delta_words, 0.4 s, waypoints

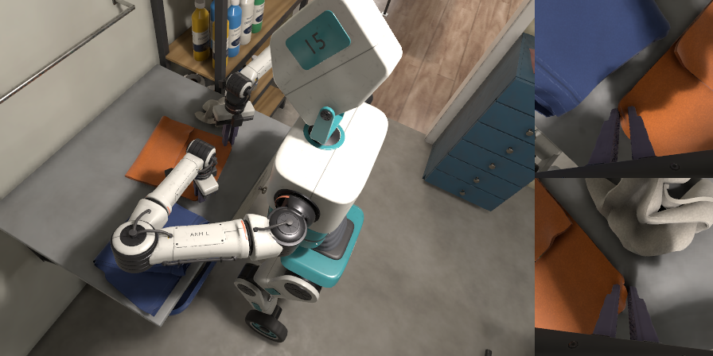R -18 1016 817, -9 100 -4, 92 10 39, 15. L -93 1016 586, -5 100 8, -54 -10 84, 15. Base. Camera 1201, 10 83 55, 99 -12 0

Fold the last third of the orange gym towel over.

R left 4 down 2 near 1 tipaway 0 close 8 L left 3 down 2 away 4 tipaway 0 close 8 B500500500
